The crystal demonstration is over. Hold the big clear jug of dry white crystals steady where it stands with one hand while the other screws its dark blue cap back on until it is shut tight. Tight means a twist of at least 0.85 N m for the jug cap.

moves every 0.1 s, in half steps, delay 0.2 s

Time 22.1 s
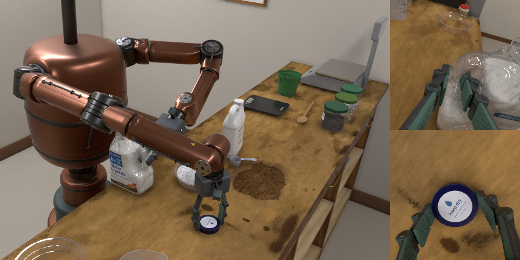C529 R521715493500600500408500462072e437634514 L467689540452542423416501554020e523637672

hold
R500498500
R500488500500494500500
R500472500500488500500
R498440502500474500500
R495410505500462500500
R488380511500452500500
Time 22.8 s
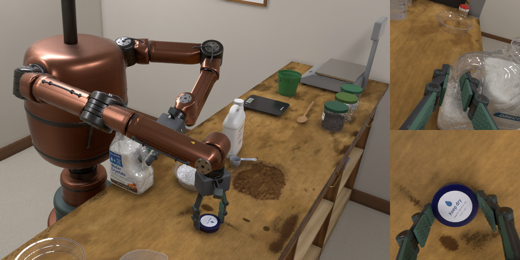C529 R521712493500600500410500456072e437632514 L467689540452542423416501554020e523637672

R479364519500450502500
R469358527500450502500
R461358537500450502500
R448366547500448502500e441392483
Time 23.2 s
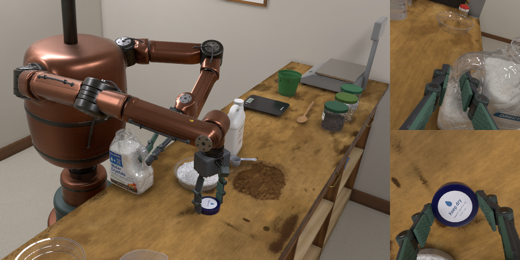C529 R518691496500600500425500434072e433618511 L467689540452542423416501554020e523637672

R436374558500448502500e431394481
R425388571502448502500e423398481
R414400579502448502500
R405418587502448502500
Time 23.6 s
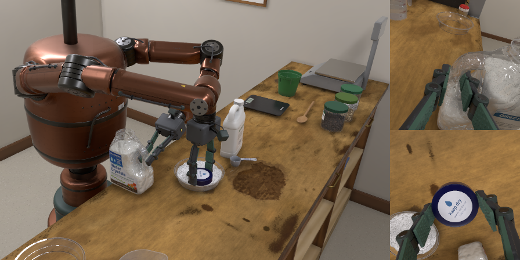C529 R509670504501600499448499415072e422600508 L467689540452542423416501554020e523637672

R398432592502448502500
R393446597501450504500
R392458602501450504500e423454483
R390470602501448504500e430460488
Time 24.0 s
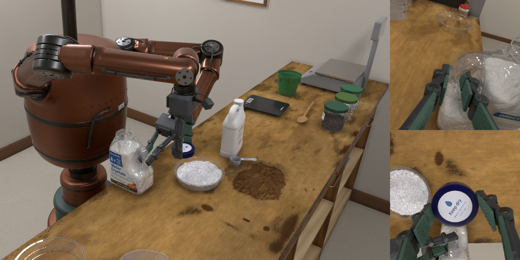C529 R494658519501600499475500403072e407588504 L467689540452542423416501554020e523637672

R389480604503448504500e432466487
R387490605503448504500e438476488
R389498604503450504500e447482488
R395504597502448502500e457490490
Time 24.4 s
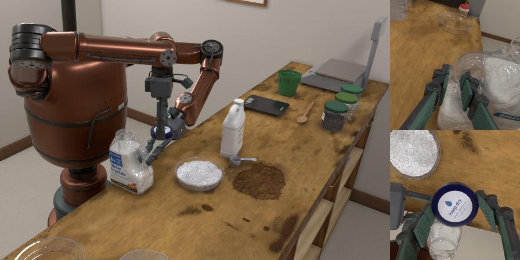C529 R476654536501600499504499400072e395582502 L467689540452542423416501554020e523637672

R407506586503450504500e468492492
R428506566503460504500
R450506547503472504500
R475504526500484502500
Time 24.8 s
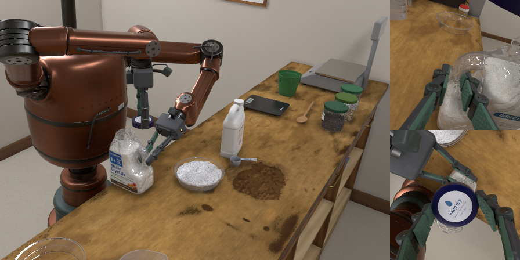C529 R460654550501600499532499405072e389580501 L467689540452542423416501554020e523637672

hold
R496500503500498500500
hold
hold
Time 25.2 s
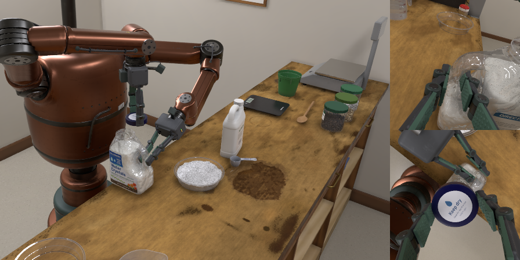C529 R457655553500600499539500408072e388580501 L467689540452542423416501554020e523637672

hold
R491504498
R480506494
R467512486
R456518483
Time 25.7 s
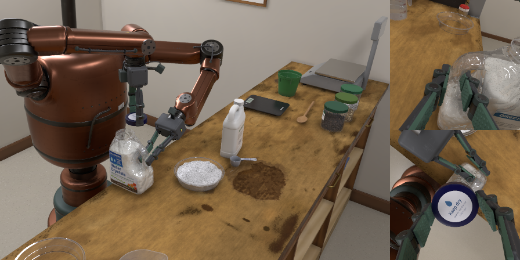C529 R456655553500600500538500408072e387580500 L467689540452542423416501554020e523637672

R455530481500498502500
R462538485500498502500e470514482
R476540491e485512489
R489532496e494508493
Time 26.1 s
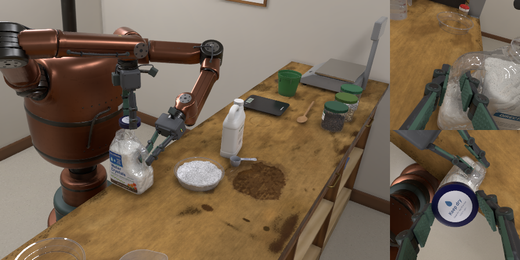C529 R450658550500600500539500408072e381583496 L467689540452542423416501554020e523637672

R496526499e501506496
R500522500
R500518500
R500514502
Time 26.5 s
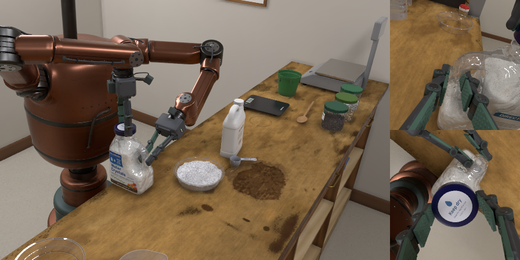C529 R448664549500600500539500408072e381584496 L467689540452542423416501554020e523637672

R500512500
R498510500
hold
hold
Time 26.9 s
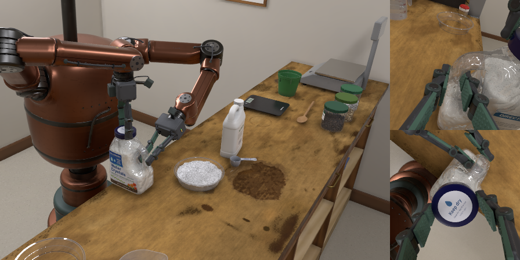C529 R448666549500600500539500408072e382584495 L467689540452542423416501554020e523637672

hold
hold
hold
R500504500500518500500
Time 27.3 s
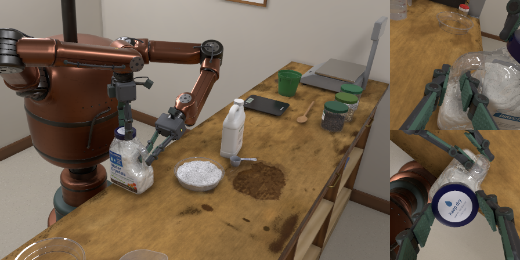C529 R448667549500600500539500408072e381584495 L467689540452542423416501554020e523637672

R500504500500538500500
R500504500500574500500e496484509
R500504502500602500500
R498504502500624500500e494470520
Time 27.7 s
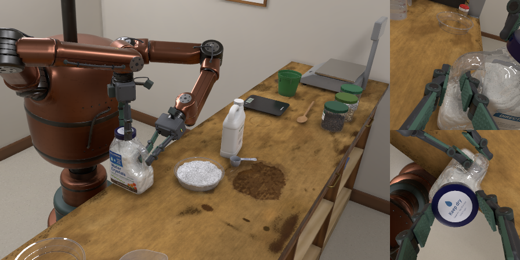C529 R448667549500600500528500404072e381584496 L467689540452542423416501554020e523637672

R498504502500632500500
R500504502500636500500e492468522
R500504502500636500500
R500504502500636500500e495466526
